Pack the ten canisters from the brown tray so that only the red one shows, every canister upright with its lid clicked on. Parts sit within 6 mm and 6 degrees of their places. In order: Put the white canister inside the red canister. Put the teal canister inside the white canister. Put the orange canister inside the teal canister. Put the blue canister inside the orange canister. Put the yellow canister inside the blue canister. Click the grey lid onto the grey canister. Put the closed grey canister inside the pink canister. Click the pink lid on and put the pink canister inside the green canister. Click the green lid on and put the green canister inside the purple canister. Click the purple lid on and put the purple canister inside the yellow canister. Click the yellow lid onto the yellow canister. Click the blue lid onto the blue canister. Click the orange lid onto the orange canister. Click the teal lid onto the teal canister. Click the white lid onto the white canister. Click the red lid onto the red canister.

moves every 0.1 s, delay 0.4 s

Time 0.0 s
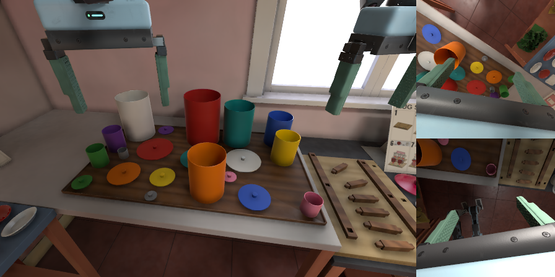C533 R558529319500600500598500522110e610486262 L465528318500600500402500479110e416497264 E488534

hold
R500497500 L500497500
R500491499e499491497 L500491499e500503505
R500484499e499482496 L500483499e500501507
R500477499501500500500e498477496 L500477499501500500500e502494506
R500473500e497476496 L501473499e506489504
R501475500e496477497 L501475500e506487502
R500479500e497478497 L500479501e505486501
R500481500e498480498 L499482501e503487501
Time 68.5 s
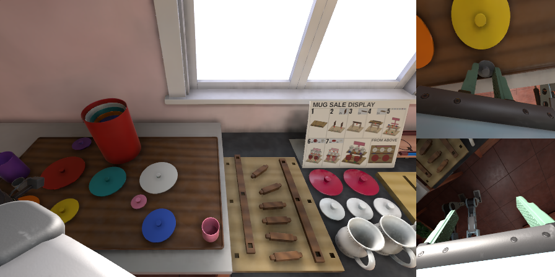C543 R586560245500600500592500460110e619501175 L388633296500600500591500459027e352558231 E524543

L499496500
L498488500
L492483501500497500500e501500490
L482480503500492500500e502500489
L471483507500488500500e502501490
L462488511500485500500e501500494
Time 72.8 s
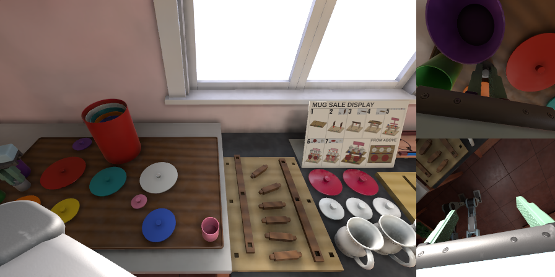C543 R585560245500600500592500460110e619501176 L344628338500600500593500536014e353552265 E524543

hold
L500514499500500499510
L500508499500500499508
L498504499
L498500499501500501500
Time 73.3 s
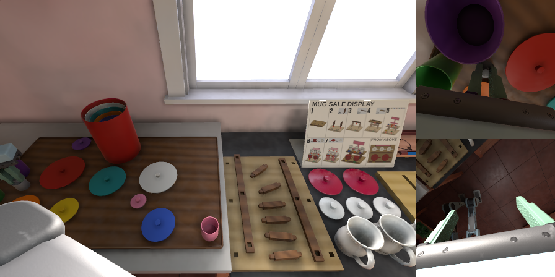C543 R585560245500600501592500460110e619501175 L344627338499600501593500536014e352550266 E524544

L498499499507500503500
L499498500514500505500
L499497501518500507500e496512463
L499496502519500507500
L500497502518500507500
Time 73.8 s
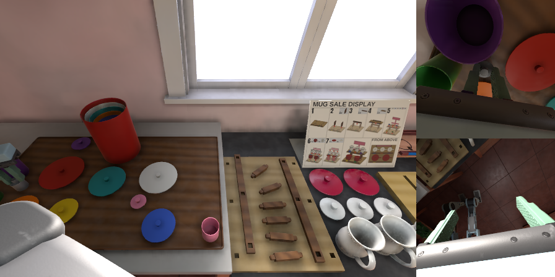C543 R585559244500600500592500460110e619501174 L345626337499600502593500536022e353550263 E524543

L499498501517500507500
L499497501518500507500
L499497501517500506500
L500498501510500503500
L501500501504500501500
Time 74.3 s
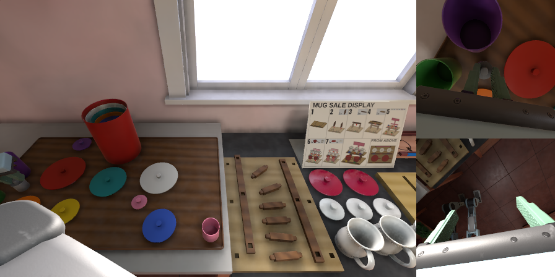C543 R586560245500600500592500460110e619501175 L345626338487593534593500536022e351556247 E524543

L500501500
hold
L500500500499500500488
L500500500
hold
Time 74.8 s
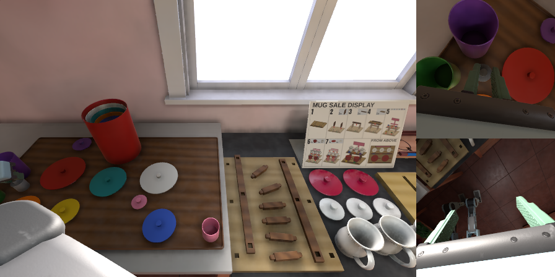C543 R586560245500600500592500460110e619501175 L344625339481583552593500536022e352559236 E524543

hold
L500499500
L500491500e500501497
L502483500500501500500e500499495
L510479500500504500500e500497495
L520479501500508500500
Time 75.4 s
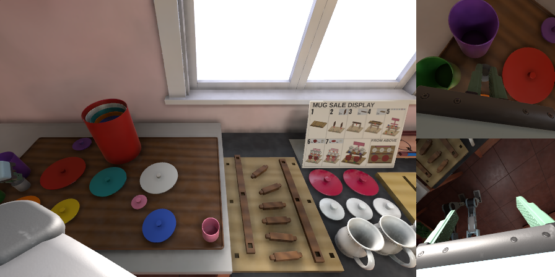C543 R586560245500600500592500460110e619501175 L344625339481584551593500536014e352559237 E524543

L530485502500513500500
L538491502500517500500
L542495501500519500500e499496500
L542497501500519500500e499498501
L541498500500518500500e499498503
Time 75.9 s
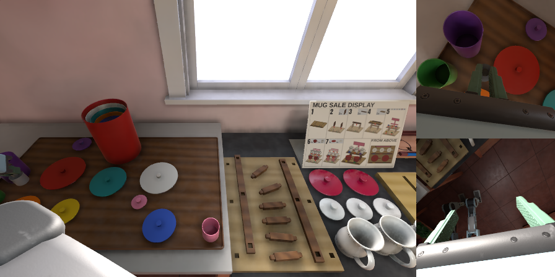C543 R586560245500600500592500460110e619501175 L350616339485584552596500528014e352558235 E524543

L542498499500518500500e499497506
L542498499500518499500e499496509
L541498498500518499500e499496510
L541498496500519500500e499496510
L541498495500519500500e499497511
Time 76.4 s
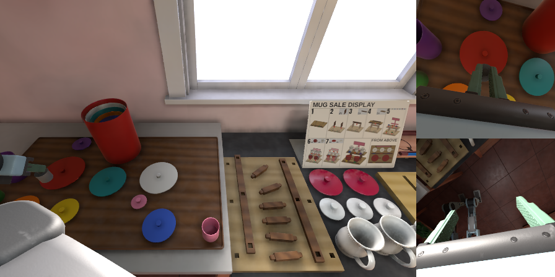C543 R586560245500600500592500460110e619501175 L373613339503584555600501494014e351555235 E524543

L542498495500518500500e499496514
L541498495500518500500e499496515
L541497494499519500500e499496517
L541498493499518500500e500496520
L540498492500518500500e500496519
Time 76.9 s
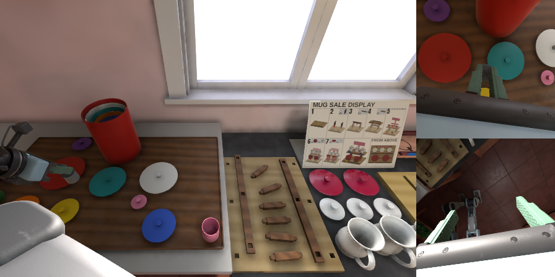C543 R585560244500600500592500460110e619500175 L395612337522584550592500460014e351552240 E524543

L540497491500518499500e501496520
L540497490500518500500e503497524
L541497489500519500500
L540498488500519500500
L540498488500518500500
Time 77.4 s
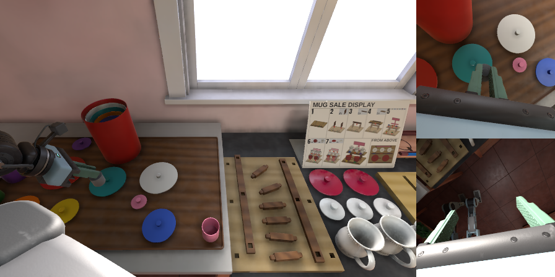C543 R586560245500600500592500460110e619501175 L417611334537584540573500431014e351551251 E524544

L540498488500518499500
L539498486499518499500
L539497485499518500500
L539497485500519500500
L538498484500518500500
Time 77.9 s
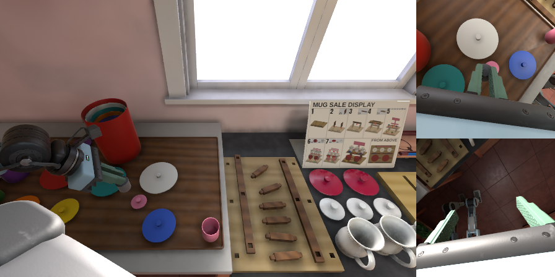C543 R586560245500600500592500460110e619501175 L439609327548584525545501411014e353547265 E524543

L538498484500518500500
L538497483500518500500e523490538
L537497482500518500500
L536497481500518499500
L536498481499518499500
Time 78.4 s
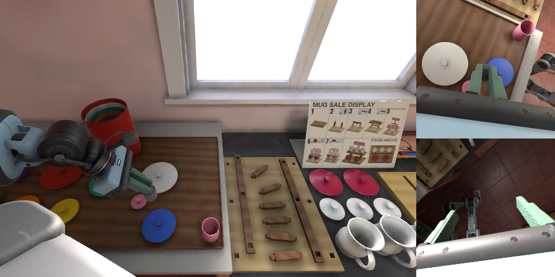C543 R586560245500600500592500460110e619501175 L461608319554584506512500401014e361544284 E524543

L535498481500518500500e536491533
L534497481500517500500
L527498484500514500500
L519499488500510500500
L510499493500505499500
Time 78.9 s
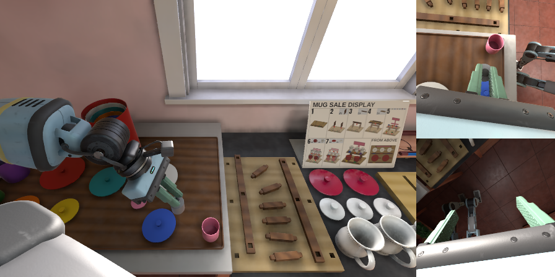C543 R586560245500600500592500460110e619501175 L481607309553584487478499403014e376539304 E524543

L503499498500502499500
hold
hold
hold
hold
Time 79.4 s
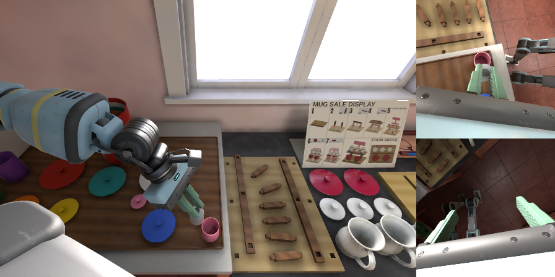C543 R585559244500600500592500460110e619501174 L491605302550584478459500409014e390536314 E524543

L508501498
L516502496
L520504495
L519506495e523497511
L511509496e517499507
L504510499e507503503
L500511500e502506501
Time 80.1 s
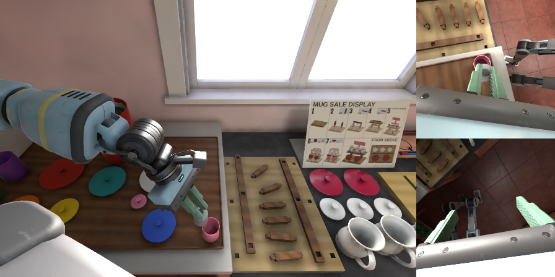C543 R585559244500600500592500460110e619501175 L495606302550584478459500409014e394536317 E524543

L500513500
L500515500
L500517500
L500518500
L500517500
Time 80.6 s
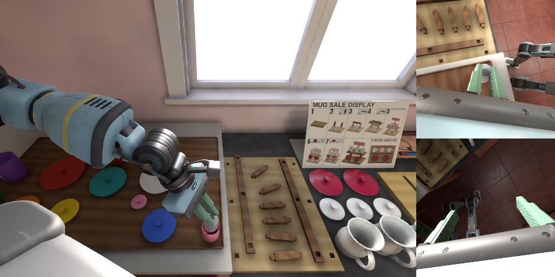C543 R586560245500600500592500460110e619501175 L500611300550584477459500409014e401538320 E524543

L500514500
L500510500
L500505500
hold
hold
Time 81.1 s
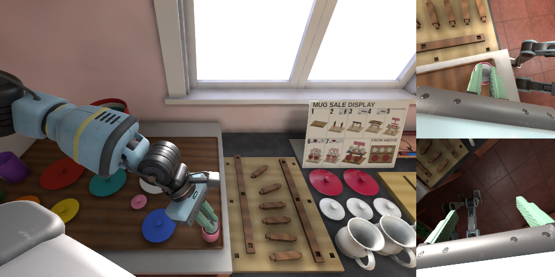C543 R586560245500600500592500460110e619501175 L500620300550584477459500409014e403543321 E524543

hold
hold
L500500500500500500510
L500500500500500500503
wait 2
L500496500
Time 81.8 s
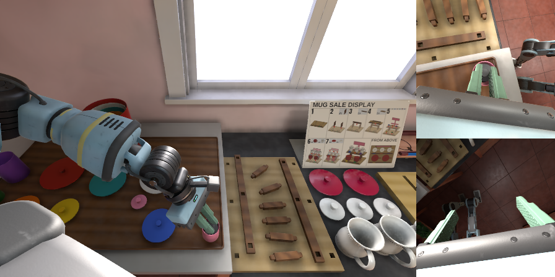C543 R586560245500600500592500460110e619501175 L500623300550584478459500409014e403544321 E524543

L500489500
L500485500501500502500
L499486500502500506500e507484503
L498488500504500509500
L497490502506500513500
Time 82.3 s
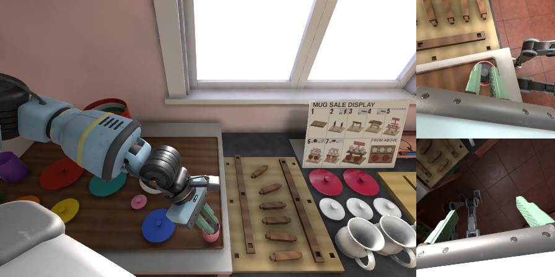C543 R586560245500600500592500460110e619501175 L500622300550584478459500409017e403544321 E524543

L496491502507500515500
L494492503507500516500
L493494503507500516500
L493496503507500515500e528482503
L493498503507500515500e530482502
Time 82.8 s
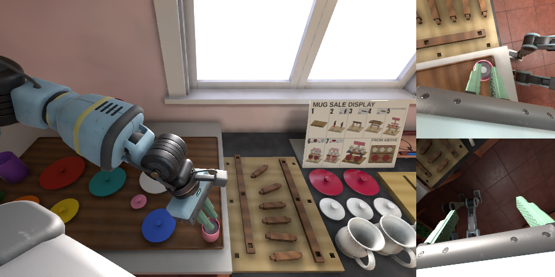C543 R585560245500600500592500460110e619501175 L499615301539591483459500409017e408536322 E524543

L493501503507500515500
L495503502505500512500
hold
hold
L500500500500500500500
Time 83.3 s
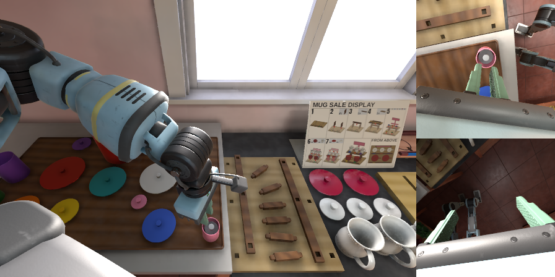C543 R586560245500600500592500460110e619501175 L496612302511599495459500409017e422526324 E524543

L500500500
B500502502
B501508510
B502515520
B503523529
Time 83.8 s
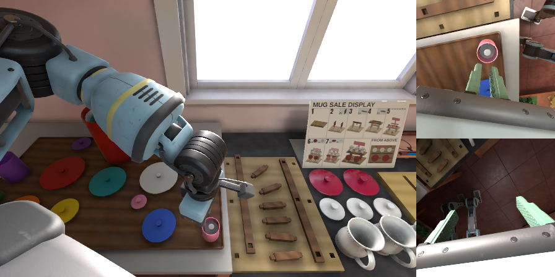C543 R586560245500600500592500460110e619501175 L494613303500600500459500409017e429524325 E524543

B504528536
B505531539
B504530538
B504528535
B503523529
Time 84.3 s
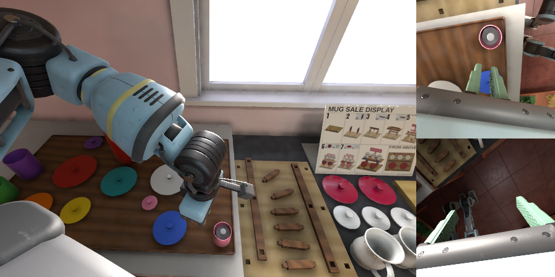C543 R585560245500600500592500460110e619501175 L494613303500600500459500409017e428524325 E524543

B502516521
B501507510
hold
hold
hold
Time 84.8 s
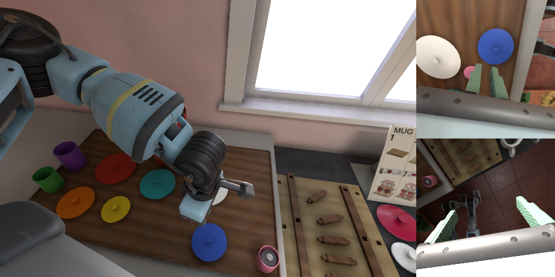C543 R586560244501600500592500460110e620501174 L495613303501600500459500409017e429524324 E524544

hold
hold
hold
hold
E500503
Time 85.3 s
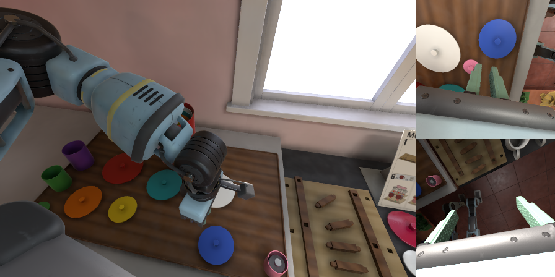C543 R585560245500600500592500460110e619501175 L494613303500600500459500409017e428524325 E524543

E500516
E500532
E500537
hold
hold
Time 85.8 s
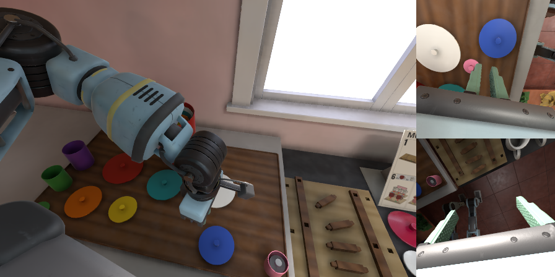C543 R586560245500600500592500460110e619501175 L494613303500600500459500409017e429524325 E524544

hold
hold
hold
hold
hold
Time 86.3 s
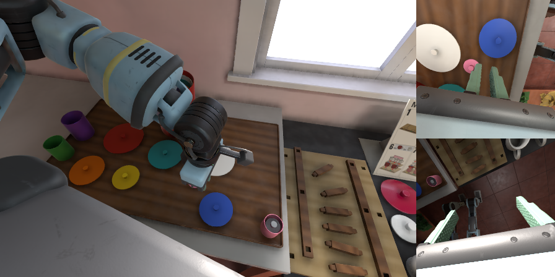C551 R586557247500600500592500460110e619498177 L494610305500600500459500409017e429522327 E524552

L497506505500504500511
L493513512500508500500
L489519518500512500500
L488522521500515500500
L488521519500513500500
L492515515500510500500
L495508508
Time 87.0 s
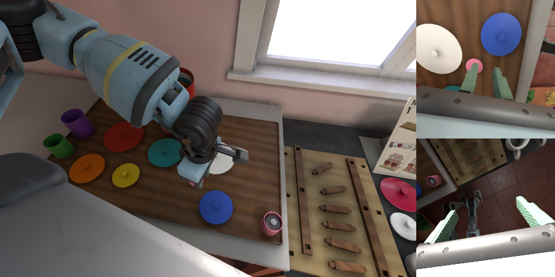C551 R586557247500600500592500460110e619498177 L492614308500600500452500412028e427523327 E524552

hold
hold
hold
hold
L500506501
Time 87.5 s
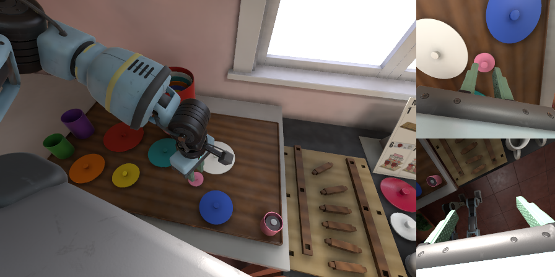C551 R586557247500600500592500460110e619498177 L488622316500600499437500422028e422529327 E524552

L500512502
L500515501500501500500e505507501
Re500500500 L500515501e504506501
L500513501e502509501
L499511500e498512501
L500504501
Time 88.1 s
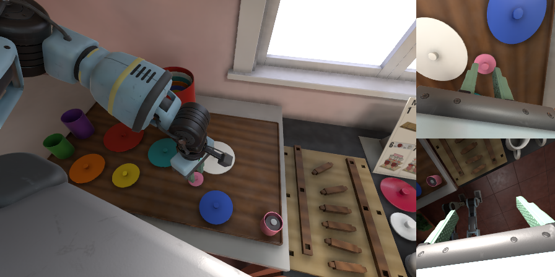C551 R586557247500600500592500460110e619498177 L488626316500600500437500422028e423530328 E524552

hold
hold
hold
L500500500500500500482
hold
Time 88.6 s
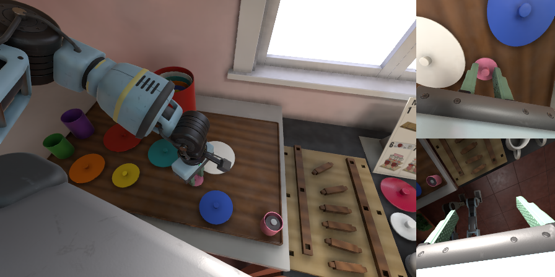C551 R586557247500600500592500460110e619498177 L488631316500600500437500423028e424535328 E524552

hold
hold
L500495500
L500487500
L505481497
L512478492
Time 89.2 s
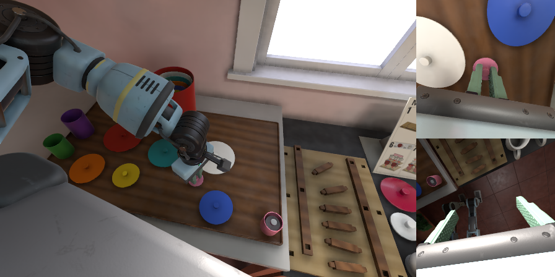C551 R586557247500600500592500460110e619498177 L488631316500600500437500423014e423535328 E524552

L523479485
L534484477
L541487472e546493500
L543488470
L544487470
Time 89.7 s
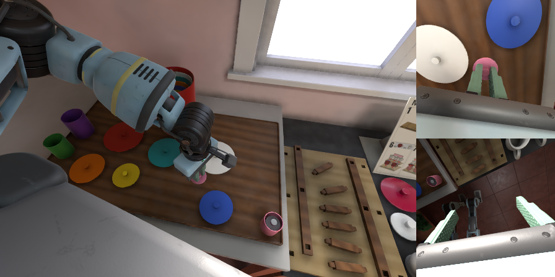C551 R586557247500600500592500460110e619498177 L491622314500600500437500422014e424531328 E524552

L544488469
L542490471
L539494473e543498487
L533496477
L524497483
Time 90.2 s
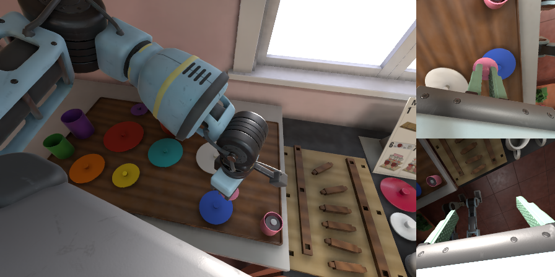C551 R586557247500600500592500460110e619498177 L514615299500600500437500423014e447528327 E524552

L514499490
L506500496
hold
hold
L507502496
